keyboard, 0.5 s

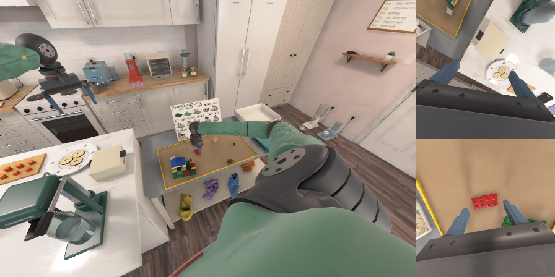R -81 793 720, 0 100 0, 57 0 -82, 77. L -561 313 533, 0 100 0, -71 0 -70, 110. Camera 846, 0 69 73, 100 0 0

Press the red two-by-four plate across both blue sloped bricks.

R> d1 f25 w1 L> w1
